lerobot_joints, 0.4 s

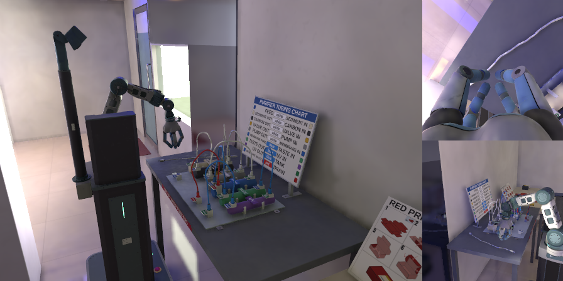R joints -3 106 17 105 -4 52 85, 150 -383 102, 2 -11 -99, -100 8 -3, 22, tips 0 -21 157, 20 0 158, 0 21 157, -21 0 158. Torso joints 573. Base. Camera -1597 119 728, 87 -37 -32, -40 -92 -2
{"j1.pos": -2.8, "j2.pos": 106.3, "j3.pos": 16.5, "j4.pos": 105.2, "j5.pos": -4.3, "j6.pos": 52.4, "j7.pos": 84.8, "grip.pos": 14, "thumb_x.pos": 0.0, "thumb_y.pos": -20.7, "thumb_z.pos": 157.2, "index_x.pos": 20.4, "index_y.pos": 0.0, "index_z.pos": 157.7, "middle_x.pos": 0.0, "middle_y.pos": 20.6, "middle_z.pos": 157.5, "ring_x.pos": -20.9, "ring_y.pos": 0.0, "ring_z.pos": 157.6, "t1.pos": 573.2, "forward.pos": 0.0, "left.pos": 0.0, "turn_left.pos": 0.0}

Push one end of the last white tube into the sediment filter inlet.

{"j1.pos": 7.2, "j2.pos": 99.2, "j3.pos": 27.9, "j4.pos": 90.3, "j5.pos": -10.3, "j6.pos": 71.6, "j7.pos": 49.8, "grip.pos": 14, "thumb_x.pos": 0.0, "thumb_y.pos": -20.7, "thumb_z.pos": 157.2, "index_x.pos": 20.7, "index_y.pos": 0.0, "index_z.pos": 157.7, "middle_x.pos": 0.0, "middle_y.pos": 20.1, "middle_z.pos": 158.0, "ring_x.pos": -21.6, "ring_y.pos": 0.0, "ring_z.pos": 157.9, "t1.pos": 572.7, "forward.pos": 0.1, "left.pos": 0.0, "turn_left.pos": 0.0}
